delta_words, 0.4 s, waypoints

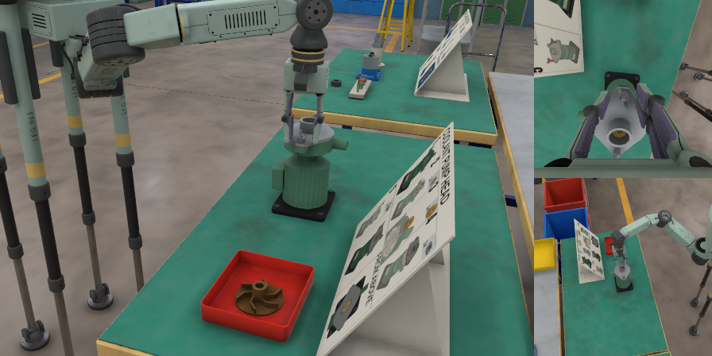R 84 382 991, 0 100 0, -98 0 22, 43. Base. Camera 585, 1 44 90, 100 -3 0

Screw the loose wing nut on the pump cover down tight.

R left 7 up 44 away 8 tipnear 4 ccw 6 tipright 7 open 40 B500500500
